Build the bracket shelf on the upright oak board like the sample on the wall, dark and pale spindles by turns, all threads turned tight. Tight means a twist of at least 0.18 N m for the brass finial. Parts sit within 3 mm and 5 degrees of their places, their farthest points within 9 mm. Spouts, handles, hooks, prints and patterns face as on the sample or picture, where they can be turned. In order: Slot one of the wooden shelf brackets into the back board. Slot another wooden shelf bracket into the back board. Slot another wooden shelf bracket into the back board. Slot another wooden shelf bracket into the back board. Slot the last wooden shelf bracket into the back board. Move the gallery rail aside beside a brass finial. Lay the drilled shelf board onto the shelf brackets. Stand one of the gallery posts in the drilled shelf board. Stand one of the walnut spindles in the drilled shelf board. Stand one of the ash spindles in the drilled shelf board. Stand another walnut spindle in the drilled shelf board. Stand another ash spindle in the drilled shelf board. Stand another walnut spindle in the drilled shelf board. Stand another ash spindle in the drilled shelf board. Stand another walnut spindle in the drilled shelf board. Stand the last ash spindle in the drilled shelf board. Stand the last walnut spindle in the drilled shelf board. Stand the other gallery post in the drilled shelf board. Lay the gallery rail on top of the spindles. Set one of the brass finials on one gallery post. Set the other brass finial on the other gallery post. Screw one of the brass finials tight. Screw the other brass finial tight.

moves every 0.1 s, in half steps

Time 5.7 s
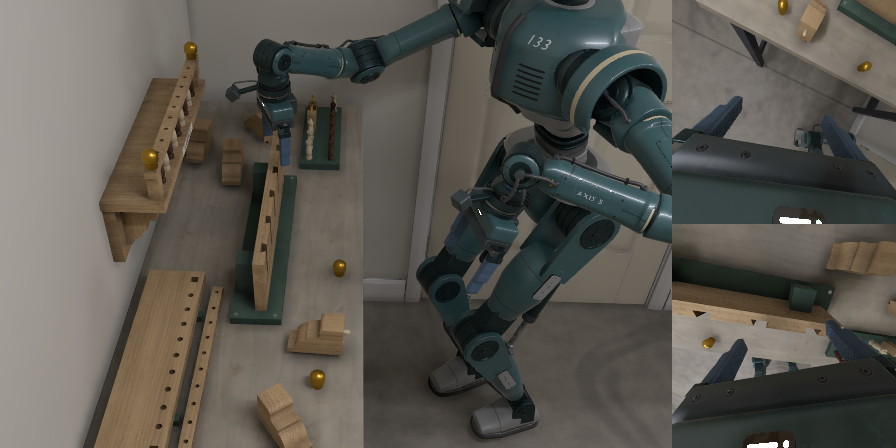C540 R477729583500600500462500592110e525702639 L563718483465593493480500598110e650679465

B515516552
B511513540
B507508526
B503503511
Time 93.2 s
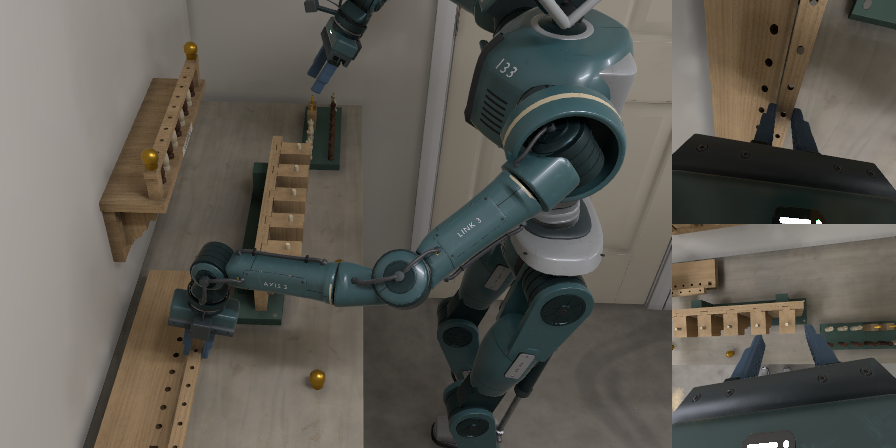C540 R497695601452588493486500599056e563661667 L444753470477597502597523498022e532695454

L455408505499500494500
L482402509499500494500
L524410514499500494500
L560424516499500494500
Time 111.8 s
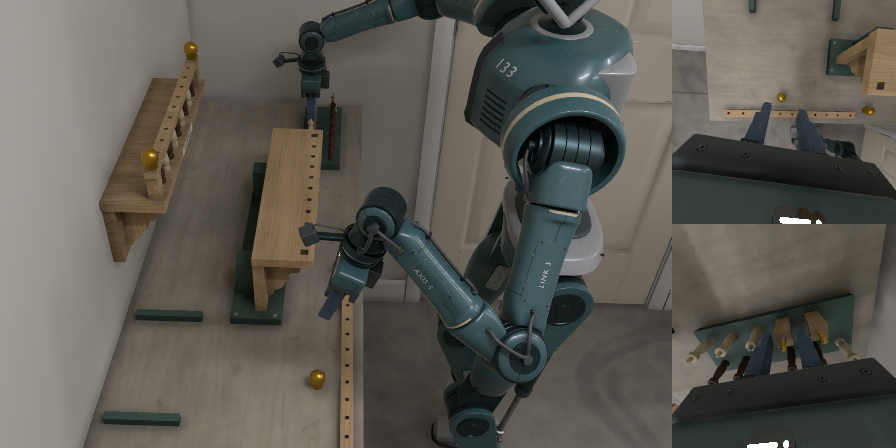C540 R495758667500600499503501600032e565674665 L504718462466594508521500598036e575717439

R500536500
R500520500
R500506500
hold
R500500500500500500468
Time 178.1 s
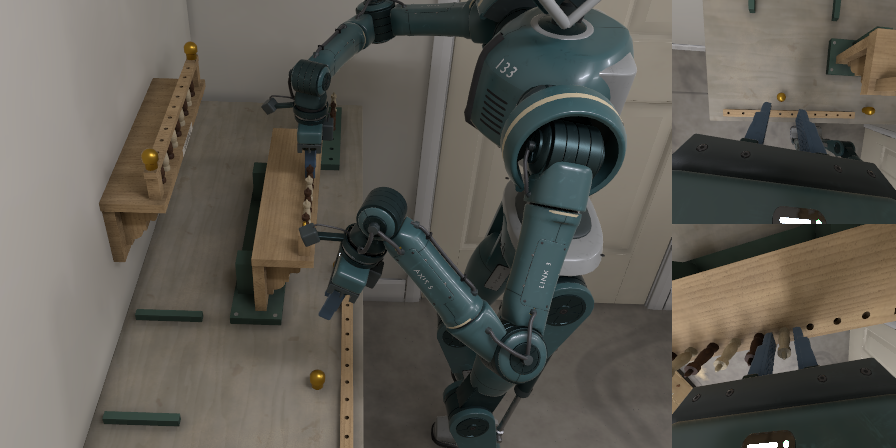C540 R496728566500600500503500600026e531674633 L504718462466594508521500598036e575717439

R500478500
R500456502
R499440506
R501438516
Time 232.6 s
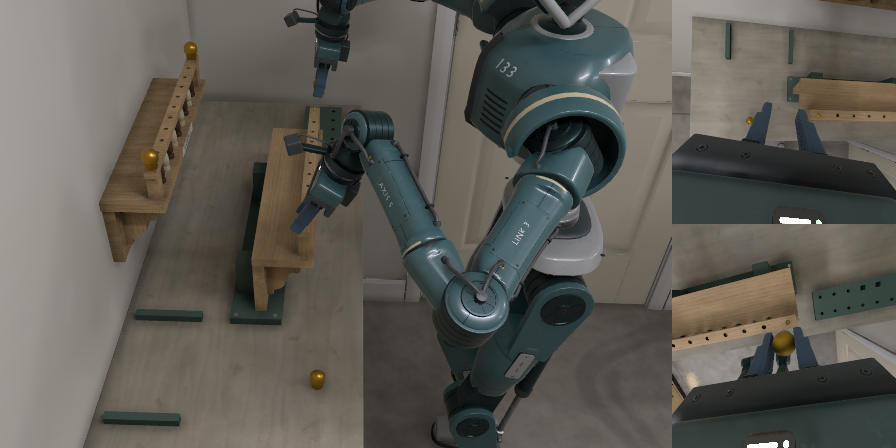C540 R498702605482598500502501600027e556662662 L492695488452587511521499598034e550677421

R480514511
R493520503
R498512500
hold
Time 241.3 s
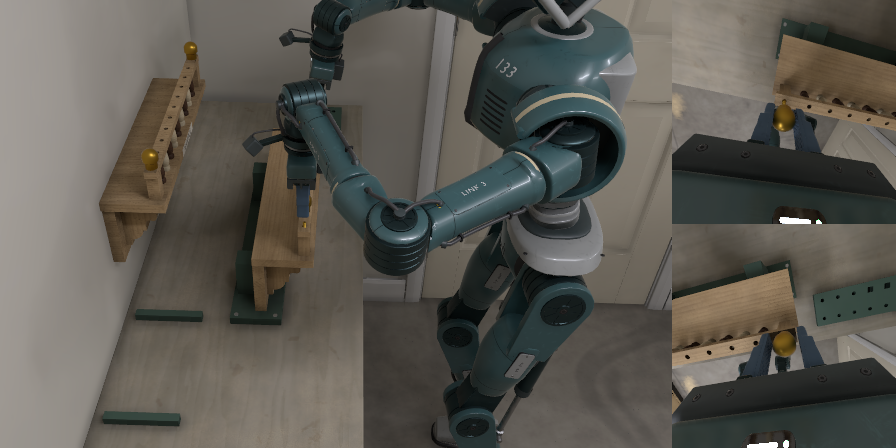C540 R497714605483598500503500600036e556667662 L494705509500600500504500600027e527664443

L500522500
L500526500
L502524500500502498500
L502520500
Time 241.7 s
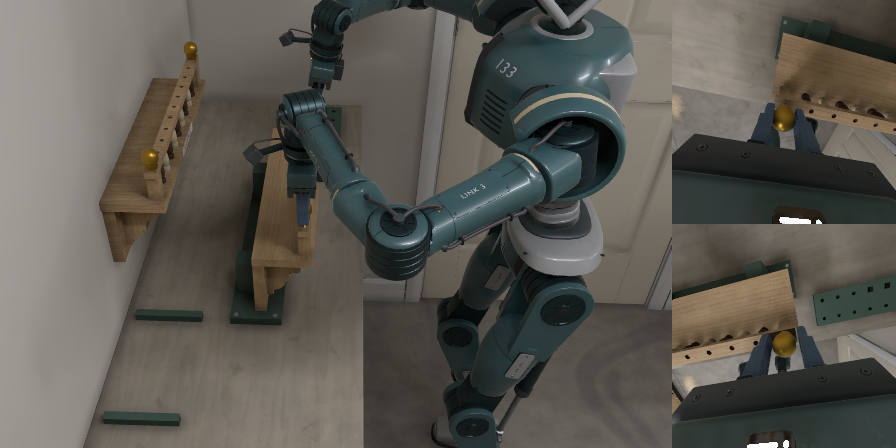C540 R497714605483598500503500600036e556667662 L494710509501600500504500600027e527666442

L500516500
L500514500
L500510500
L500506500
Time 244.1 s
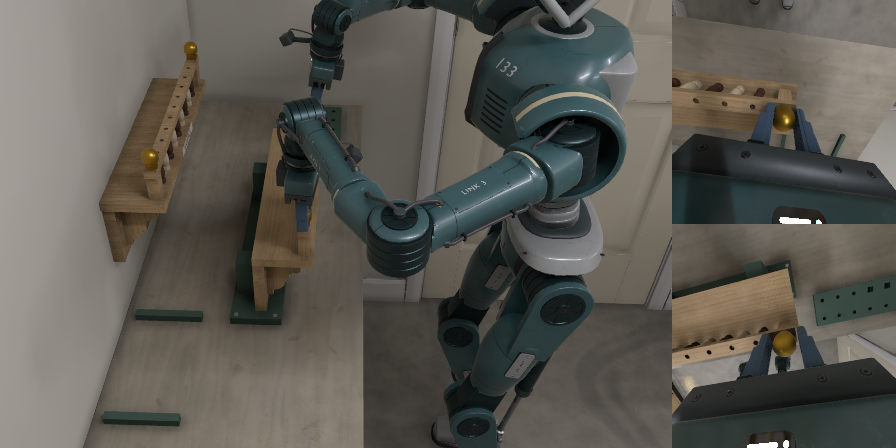C540 R497714605483598500503500600036e556666662 L494713509500600500476501403027e527664442

L500502500500606500500
L498504500500598500510
L498502500500562500509
L500500500500524500500
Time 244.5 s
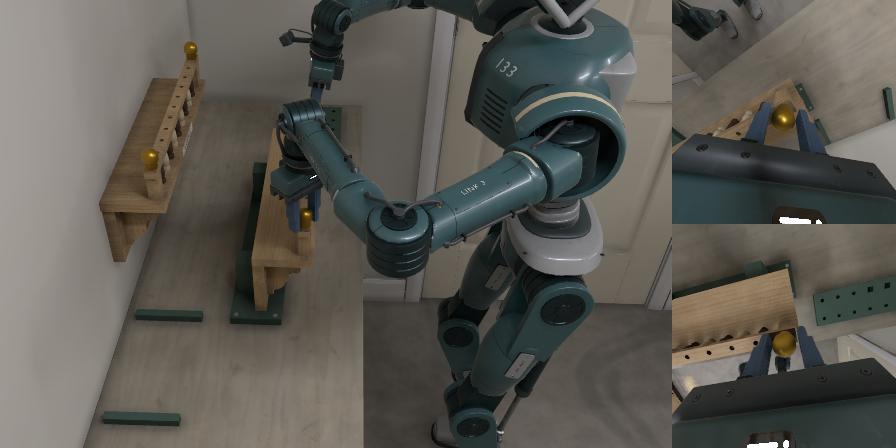C540 R497714605483598500503500600036e556667662 L494713509500600500428501431036e527664442

hold
hold
hold
R500500500499500494500
R502498500500500488500
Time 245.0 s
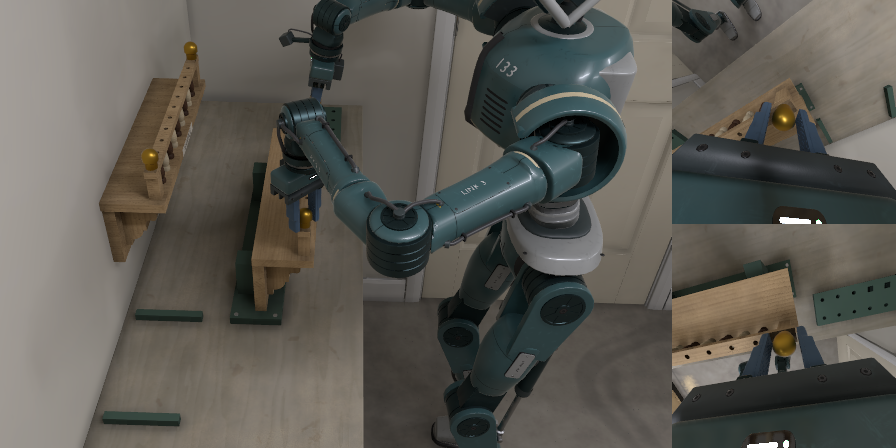C540 R497714606484599500503500600036e555666662 L494713509500600500427501431036e527664442

R502498500499500482500
R502498500499500480500
R502498500501500484500
R502500500500502488500
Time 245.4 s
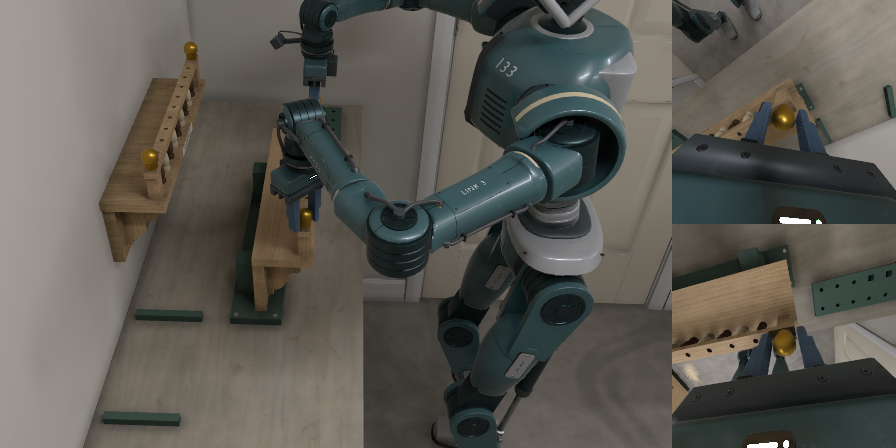C540 R497713606497600500503500600036e552666659 L494713509500600500427501431036e527664442

hold
R500500500500500498500
hold
hold
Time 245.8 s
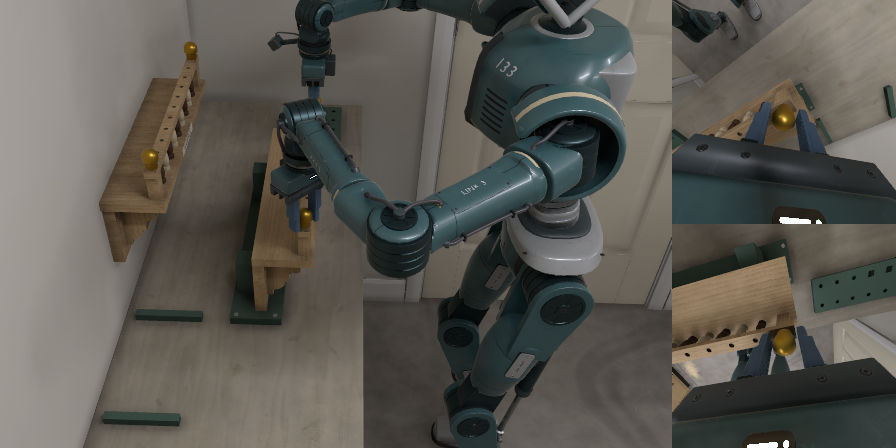C540 R497713606500600500503500600036e551666658 L494713509500600500427501431036e527664442

R500500500500468500500 L500500500500458500500e497494504
R500500500500438500500 L500500500500414500500
R500500500500426500500 L500500500500398500500
R500500500500426500500e498492500 L500500500500398500500
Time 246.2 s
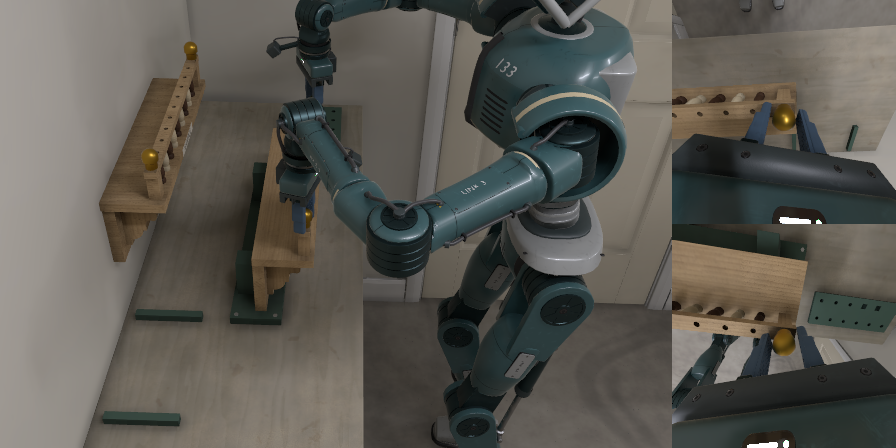C540 R497713605500600500461500592036e551666658 L494713509501600500478501402036e527664442

R500500500500426498500 L500500500500398500500
R500500502500426498500 L500500500500398500500e500500500
R500500500500424500500 L500500500500398500500
R500500500500424500500 L500498500500398500500
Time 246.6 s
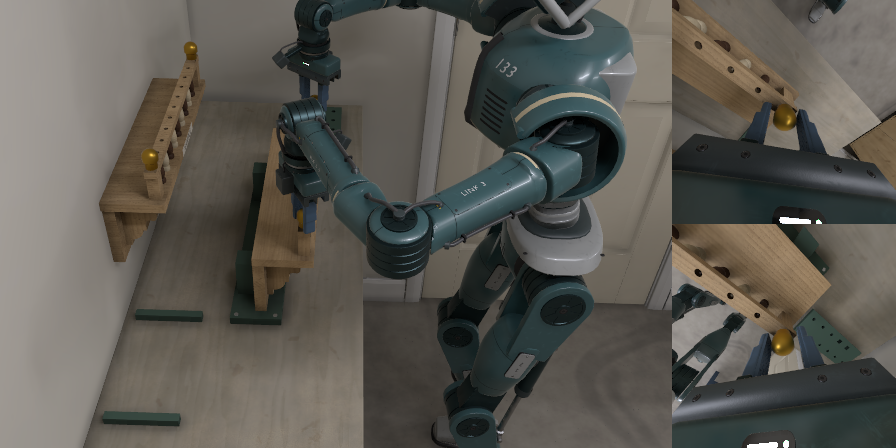C540 R497713606501600500418501557036e550665658 L494713509501600501551500414036e527664442

R500500500500426500500 L500500500500396500500
R500500500500426500500 L500500500500396500500e500500500
R500500500500426500500 L500500502500398500500
R500500500500426500500 L500498500500398500500
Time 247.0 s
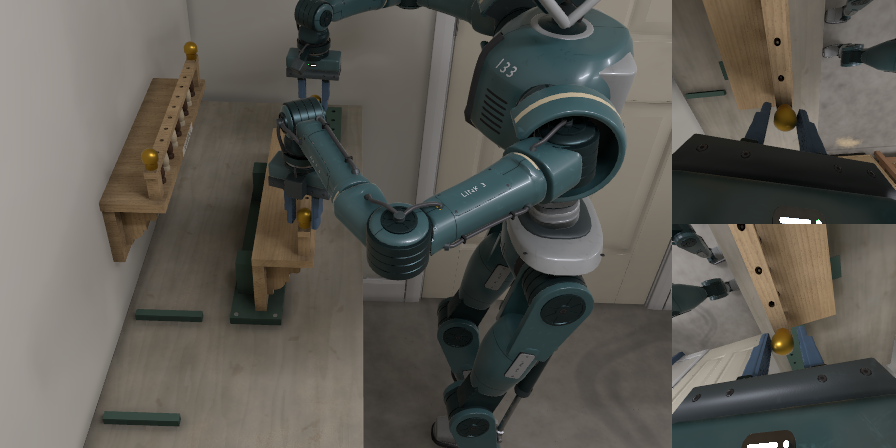C540 R497713606501600500400501506036e550665658 L494713509500600501596500474036e527665442

R500500500500424500500 L500500500500398500500
R500500500500424500500e500492500 L500500500500398500500e497500504
R500500500500426498500 L500500500500398500500
R500500500500426498500 L500500500500398500500
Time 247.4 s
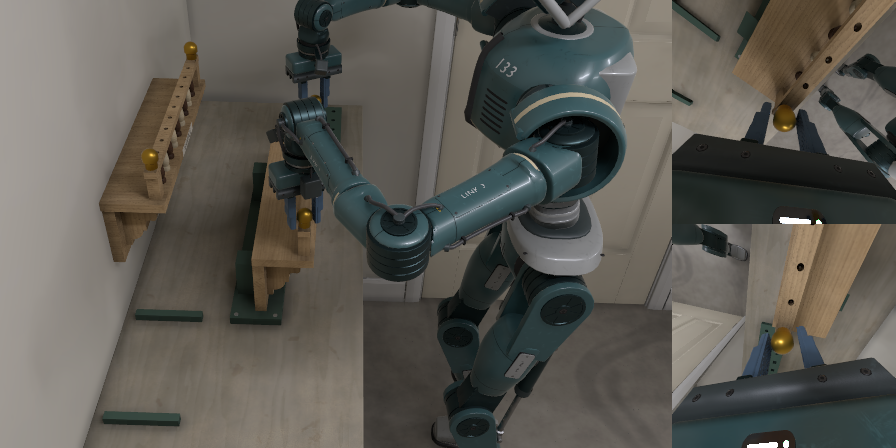C540 R497713606501600501412501452036e550664658 L494713509500600501588500547036e528666442

R500500500500426500500 L500500500500398500500
R500500500500426500500 L500500500500396500500e500500500
R502500500500424500500 L500500500500396500500
R500500500500424500500 L500498500500398500500
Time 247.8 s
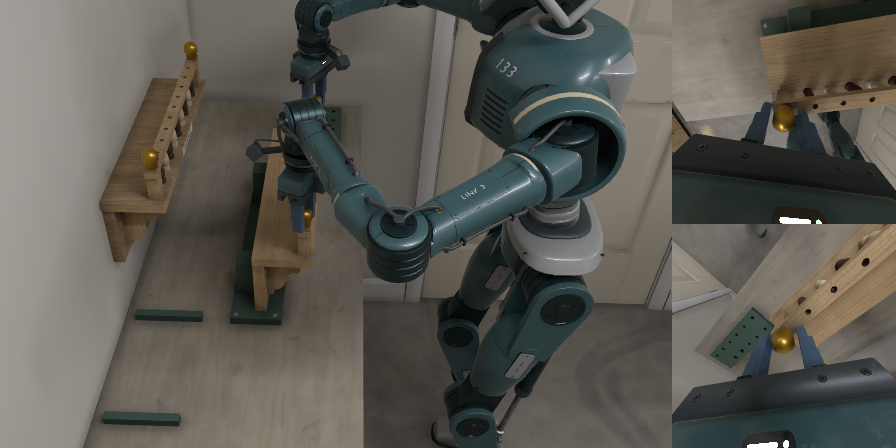C540 R497713606501600501452501412036e550664658 L494713509500600500530500595036e528666442

R500500500500426500500 L500500500500398500500
R500500500500426500500 L500500500500398500500
R500500500500426500500e500492500 L500500500500398500500e500502500
R500500500500430498500 L500500500500404500500
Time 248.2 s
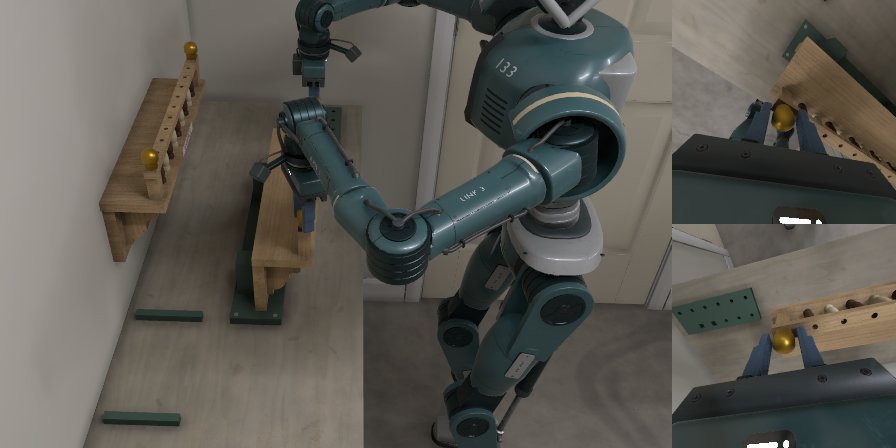C540 R497713606500600501505501400036e550664659 L494713509500600500457500590036e528668442

R500500500500456498500 L500500500500440500500
R500500500500484500500 L500500500500478500500
hold
R500500500500500500464 L500500500502500500464
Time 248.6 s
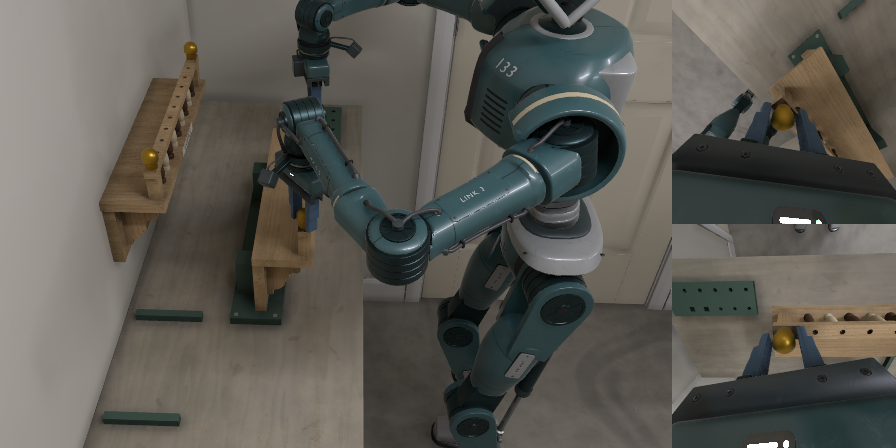C540 R497713606500600501518501402036e550663659 L494713509500600500441500581035e528668443

hold
hold
hold
R500500500500508500500 L500500500498506500500
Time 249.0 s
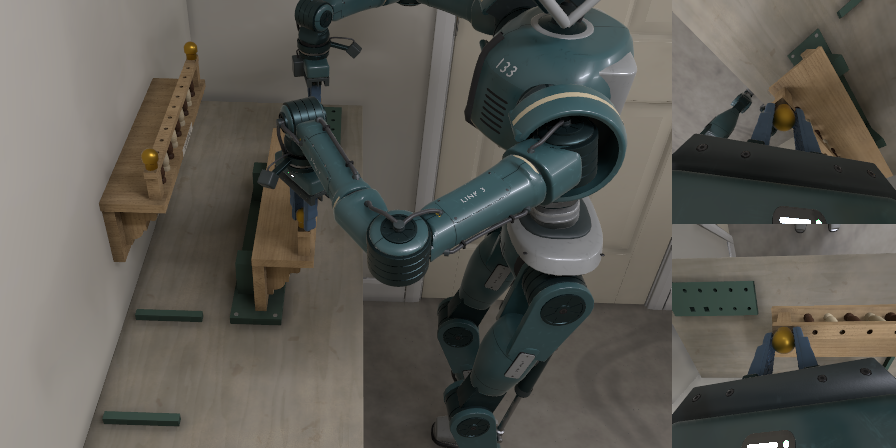C540 R497713606501600501517501402026e550663658 L494713509500600501442499581027e528668442

R500500500500544500500 L500500500498538500500
R500500500500584500500 L500500500500572500500
R500500500500604502500 L500500500500588500500
R500500500500606502500e500500500 L500500500500590500500
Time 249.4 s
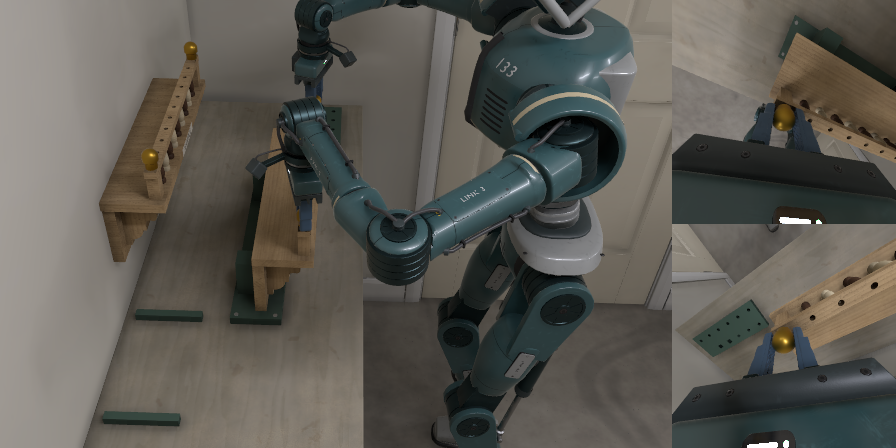C540 R497713606501600501458501409026e550664658 L494713509500600501490499599027e528668442

R500502500500606502500 L500500500500590500500e498488500
R498502500500606502500 L500500500500590500500
R498502500500608500500 L500500500500590500500
R498502500500608500500 L498500500500590500500
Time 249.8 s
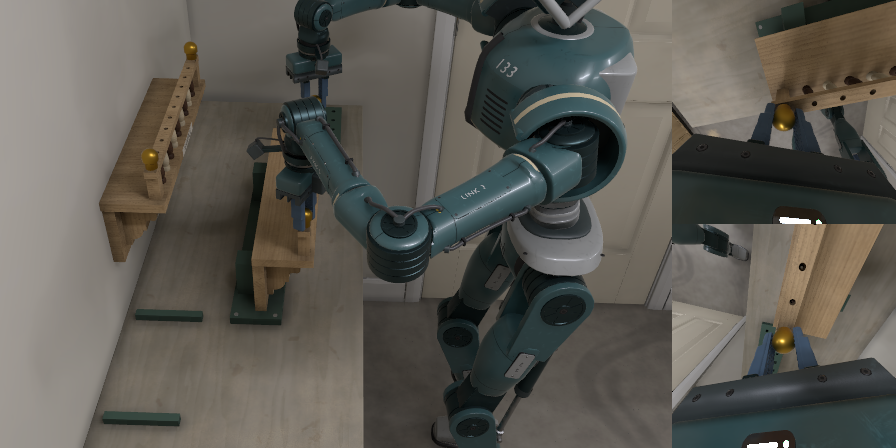C540 R498713606502600500406502467026e550664658 L494713509501600501554499584027e528666442

R498502498500606502500 L498500500500590500500
R498502500502606502500e500498500 L498500500500590500500
R498502500500606502500 L500500500500592502500
R498502500500608502500 L500500500500592502500
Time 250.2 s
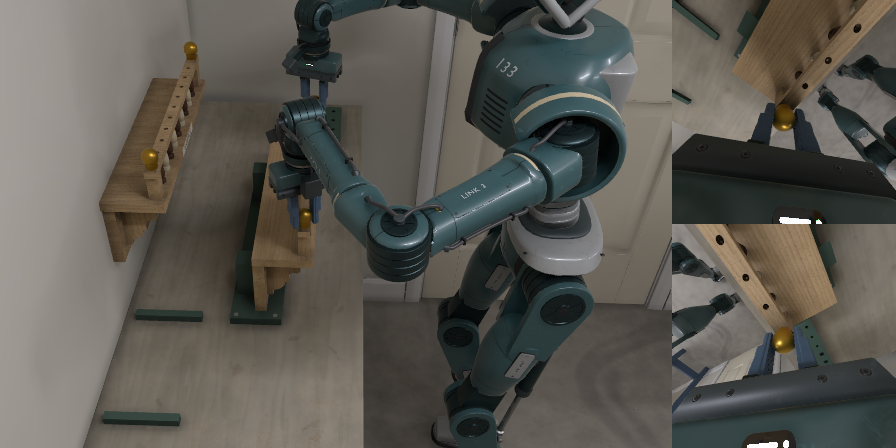C540 R498713606501600500410501543026e550665658 L494713509500600501595499532027e527666442

R498502500502608502500 L498500500500590500500
R498502500502606502500 L498500500500590500500
R498502502500606502500e502500502 L498500500500590500500e500490498
R498502502500608502500 L498500500500590500500
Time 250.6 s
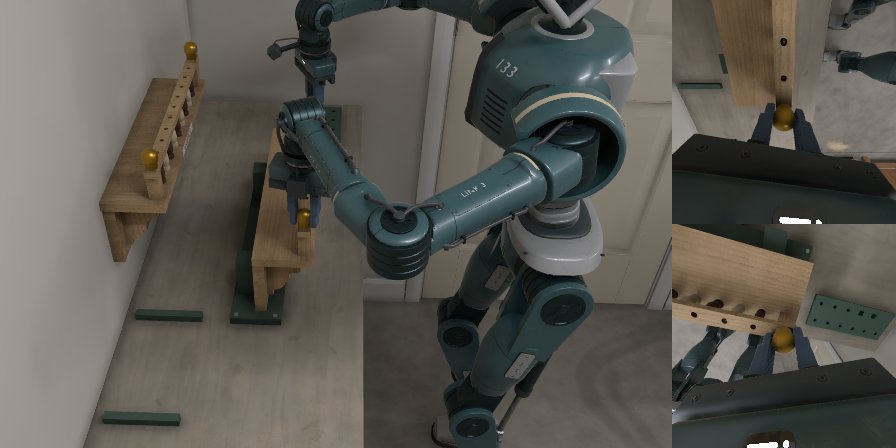C540 R498713606501600500468501595026e551666658 L494713509501600500594499466027e527665442

R498502502500608502500 L498500500500590500500
R498502502502606500500 L500500500500590500500
R498502502502606500500e500500500 L500500500502592500500
R500502502500608502500 L500502500502592500500
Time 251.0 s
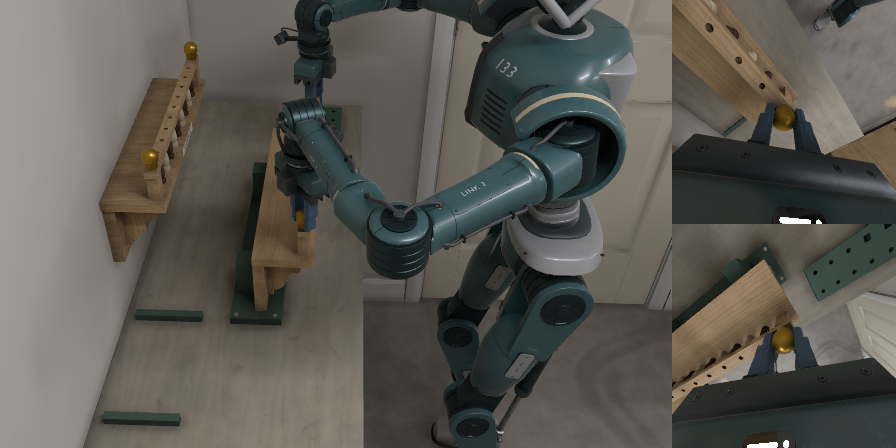C540 R497713606501600500545500589026e550666658 L494713509501600501552500415027e527664442

R500502502500608502500 L500502502500590500500
R500502502500606500500 L500502502500590500500
R498502500502606500500 L500502502500590500500e500494498
R498502500502608500500 L500502500502590500500
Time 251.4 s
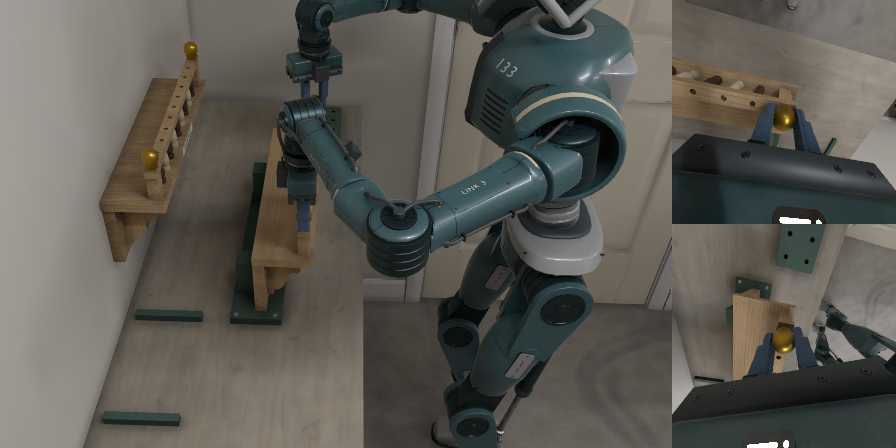C540 R497713605500600500595500531026e551668658 L494713509500600500488500401027e527664442

R500502500500608502500e500500500 L500502500502590500500
R500502502500600502500 L500502502500584498500
R500502502500562500500 L500502502500554498500
R498502500500522500500
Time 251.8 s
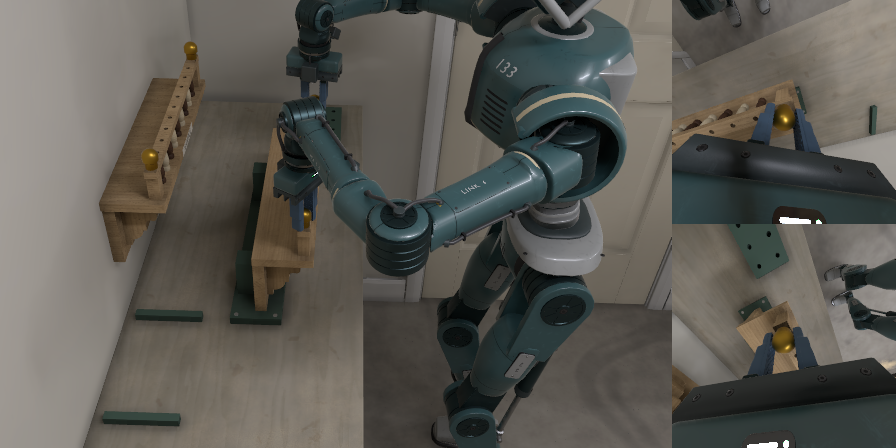C540 R497714606500600500596500474026e551668658 L494713509500600500443500418027e527663442

hold
L500502500500500500500
hold
R500502502500500500510 L500502500500500500510
hold
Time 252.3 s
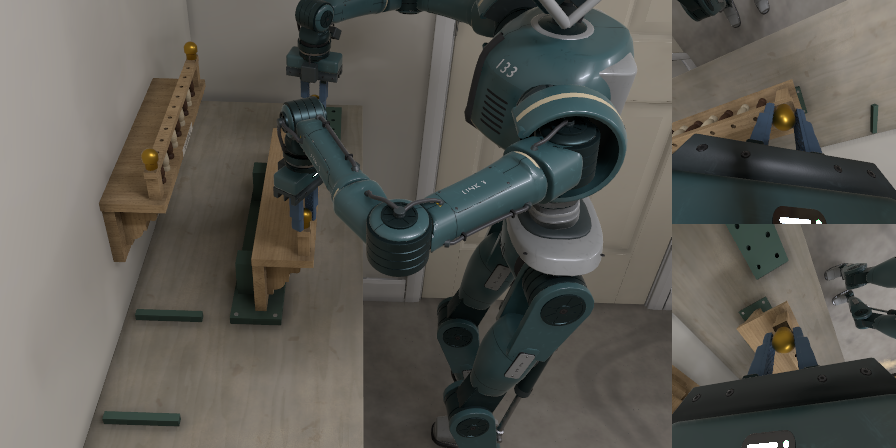C540 R497714606500600501596500473030e551668658 L494713509500600500443500418033e527663442

hold
hold
R500500498500492500500 L500498500502494500500
R500500498500456500500 L498498500502462500500
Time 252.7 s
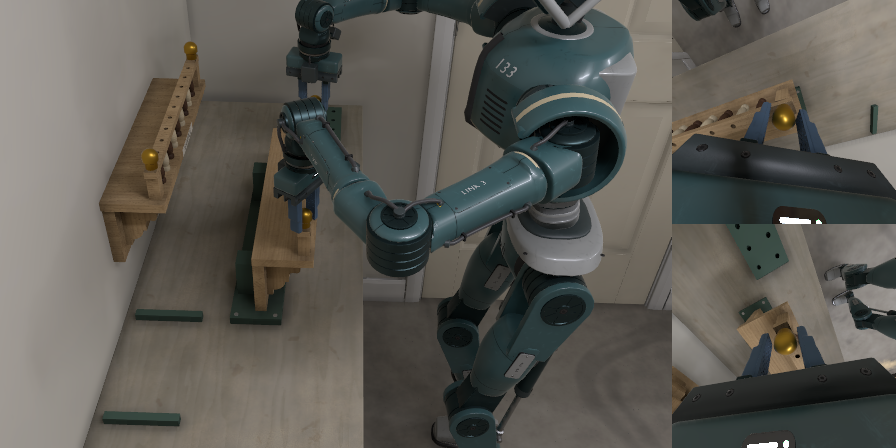C540 R497714606500600501597500475036e551668658 L494713509500600500444500417037e527663441

R500500500500416500500 L500500500500430500500
R500500500500396500500 L500500500500414500500e500498500
R500500500500394500500 L500500502500410500500
R500500500500394500500 L500500500500410500500
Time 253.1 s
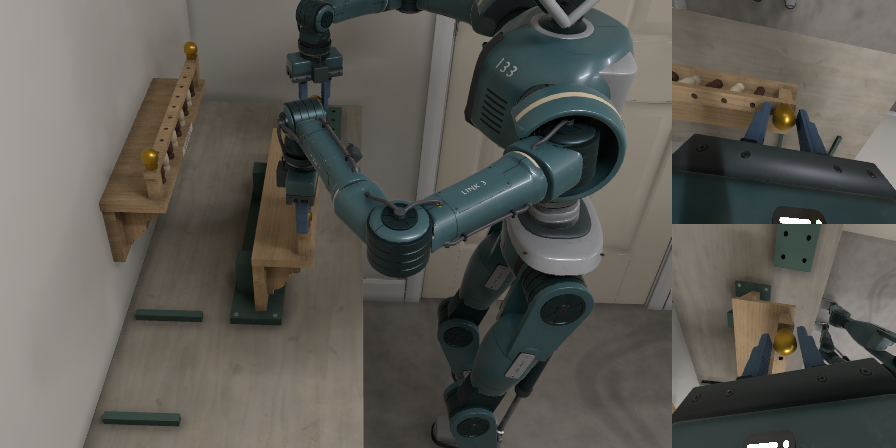C540 R497714606500600500590500543036e551668658 L494713509500600501499501400037e527664442

R498500500500394498500e500492502 L500500500500410500500
R498500500500392498500 L500500500500410500500
R500498500500392500500 L500500500500410500500e500500500
R502500500500394500500 L500500500500410500500
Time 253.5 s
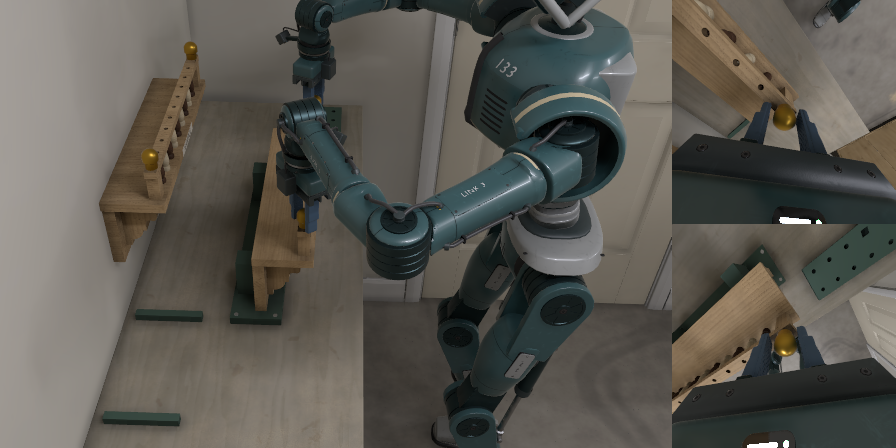C540 R497714606500600500532500595036e551666658 L494713509500600500562500421037e527665442

R500500500500394498500 L500500500500410500500
R500500500500394498500 L500502500500410500500
R500500500500394500500 L500500500500410500500e500496498
R500500500500392500500e498492500 L500498500500410500500
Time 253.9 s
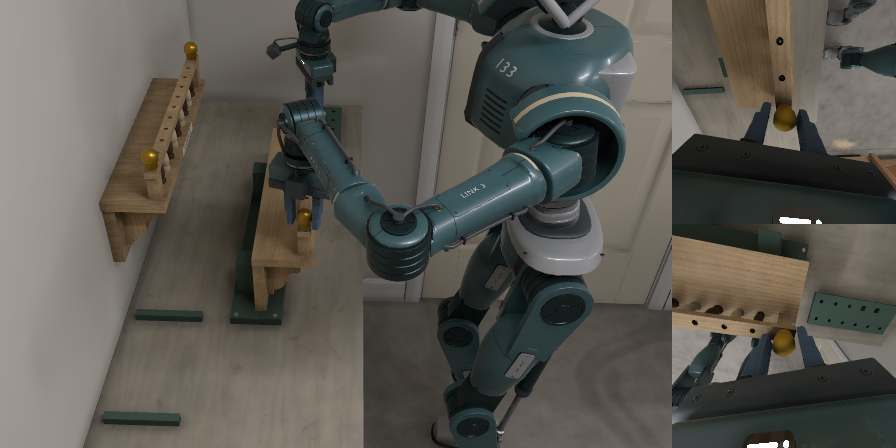C540 R497714606501600500465500594036e551666658 L494713509500600500595500469037e527665442

R500500500500392498500 L500498500500408500500
R500500500500394498500 L500502500500408500500
R500500500500394500500 L500502500500410500500
R500500500500394500500 L500500502500410500500
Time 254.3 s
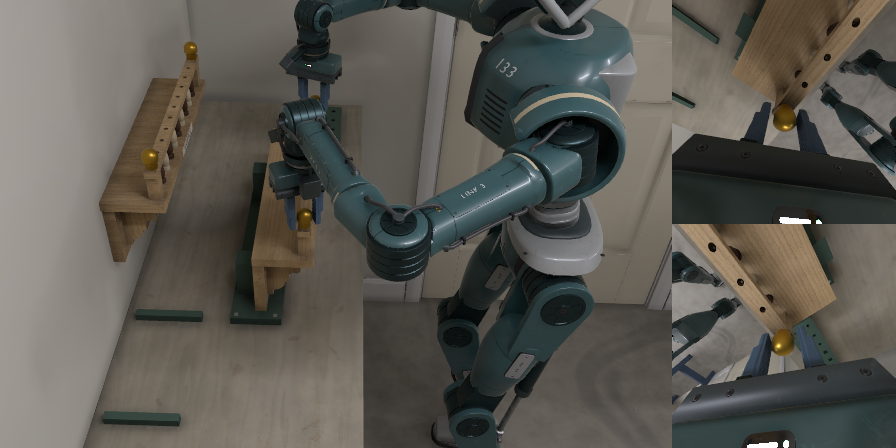C540 R497714606501600500405501531036e550665658 L494713509500600500590500543037e527666442

R500500500500394500500e498490500 L500498500500410500500
R500500500500392498500 L500500500500410500500
R500500500500392500500 L500500500502410500500e500498500
R500500500500394500500 L500500500502410500500
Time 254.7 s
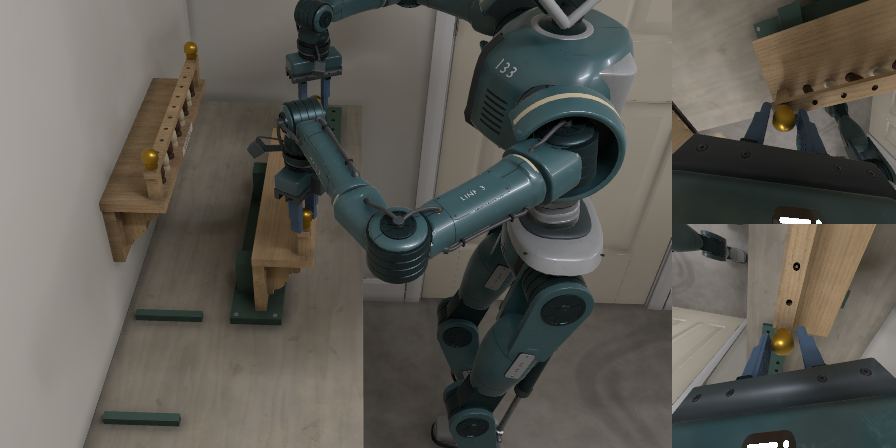C540 R497714606501600501411501454036e550664658 L494713509500600501544499590037e528667442

R500500500500394500500 L500500500500410500500
R500500500500394498500 L500502500500410500500
R500500500500394498500 L500500500500410500500
R500500500500394500500 L500500500500410500500
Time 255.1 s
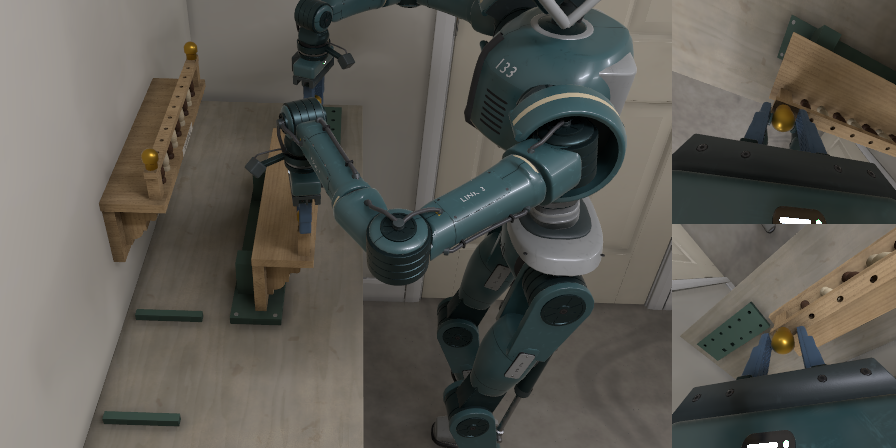C540 R497714606501600501470501405036e550664658 L494713509500600501479499598037e528668442

R500500500500400500500e502492502 L500500500500416500500e500500500
R500500500500436500500 L500500500500446500500
hold
hold
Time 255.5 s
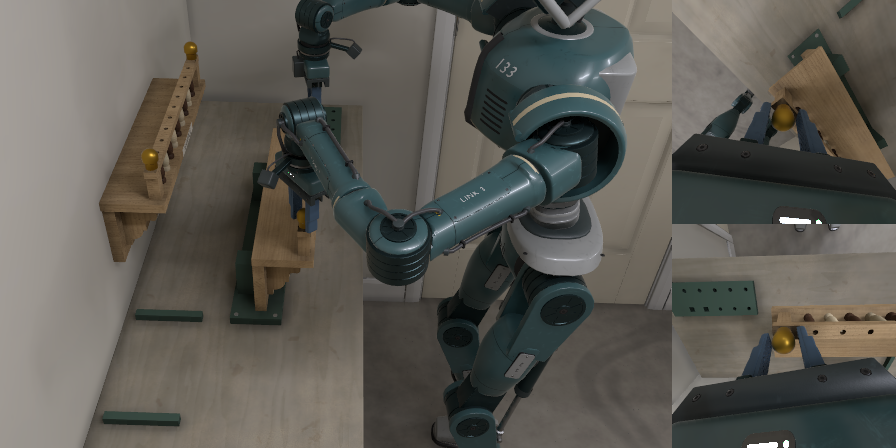C540 R497714606500600501518501402036e550663659 L494713509500600501442500581037e528668442

R500500500500500500464 L500500500500500500464
hold
hold
hold
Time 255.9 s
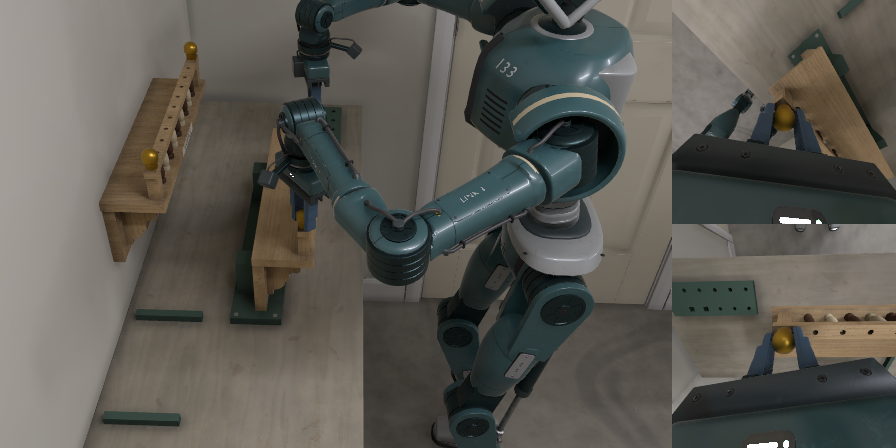C540 R497714606500600501518501402027e550663659 L494713509500600501442500581027e528668442

R500500500500508500500 L500500500500508500500
R500500500500544500500 L500500500500538500500
R500500500500584500500 L500500500500572500500
R500500500500602500500 L500500500500588500500
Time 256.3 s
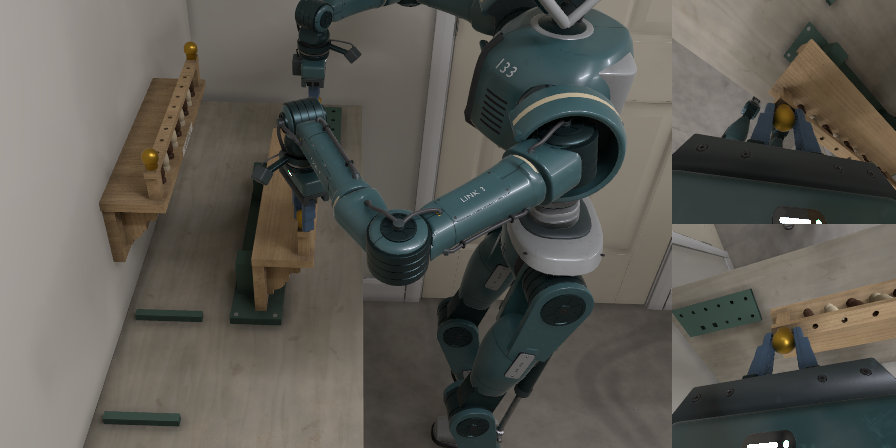C540 R497714606501600501486501401027e550664658 L494713509500600501466499594027e528668442

R500500500500606500500 L500500500500590500500
R500500500500608502500e500498500 L500500500500590500500
R500500500500608502500 L500500500500590500500
R500500500500606502500 L500500500500590500500
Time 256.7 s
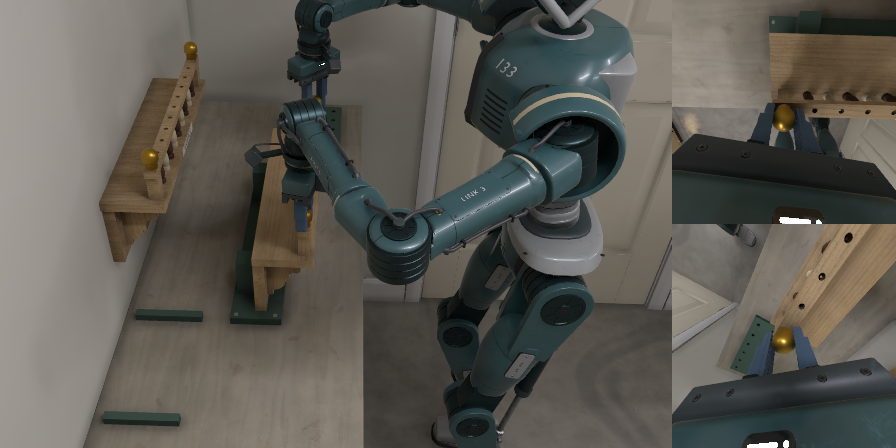C540 R498714606501600501420501440027e550664659 L494713509500600501532499595027e528667442

R498500500500606500500 L500500500500590500500e498490502
R498500498500606500500 L500500500500590500500
R498500498500608502500 L498500500500590500500
R498502500500608502500e504502503 L498500500500590500500
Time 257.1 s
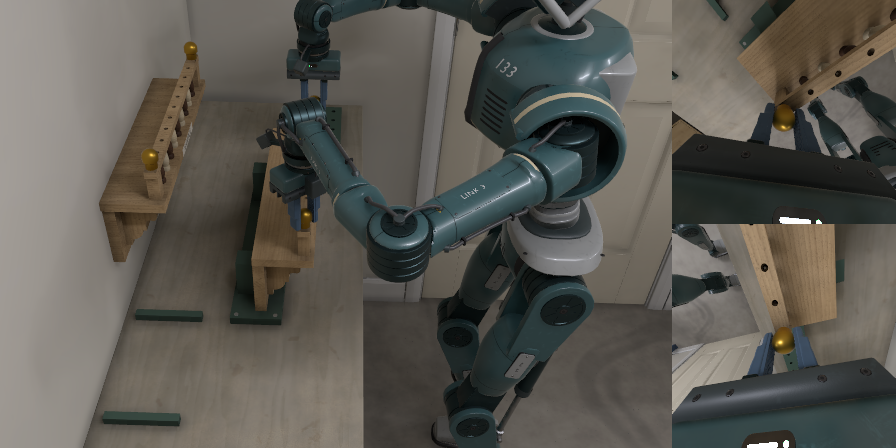C540 R498714606502600500401501515027e550665658 L494713509501600501584499555027e528666442

R498502500500606502500 L500500500500590500500
R498502500500606502500 L500500500500592500500
R498502500500606502500 L498500500500592500500
R498502500500608502500e500498500 L498500500500590500500
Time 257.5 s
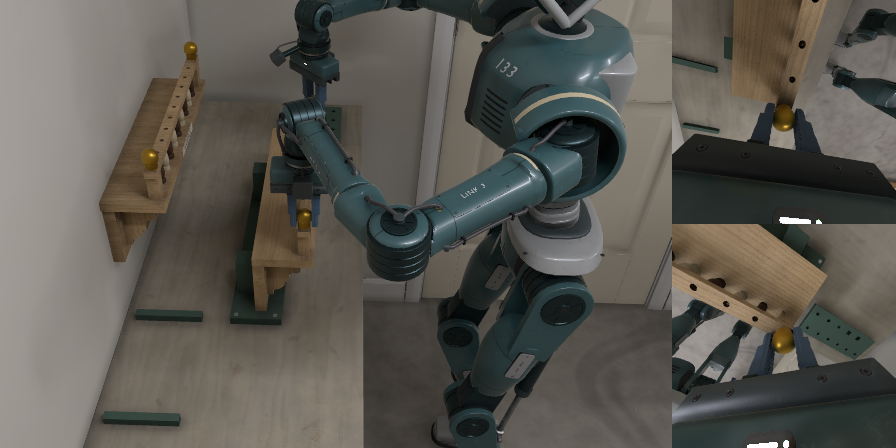C540 R498714606501600500441501581027e551666658 L494713509501600501600499490027e527666442

R498502500502608502500 L498500500500590500500
R498502500502606502500 L498502500500590500500e501490496
R498502502500606502500 L498502500500590500500
R498502502500608502500 L500502500500590500500
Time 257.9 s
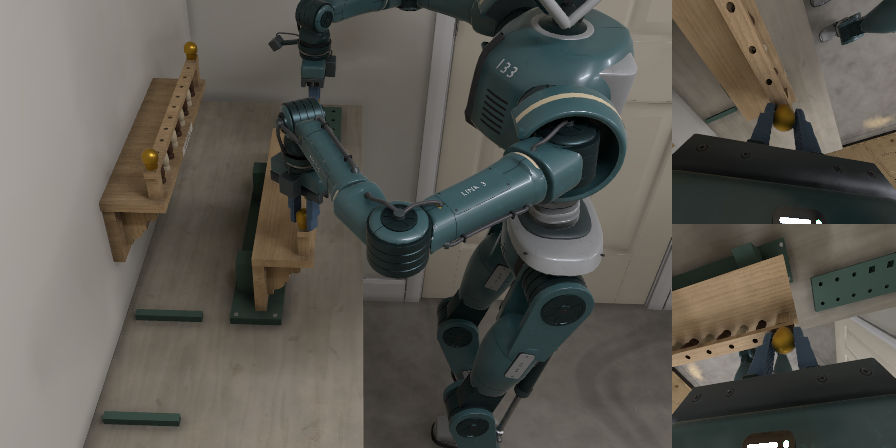C540 R498714605500600500517500599027e551666658 L494713509501600500572500431027e527664442

R498502502500608500500 L500502500500590500500
R498502502502606500500e500500500 L498502500500592500500
R500502502502606500500 L498502500500592500500
R500502502502608502500 L500502500500590500500
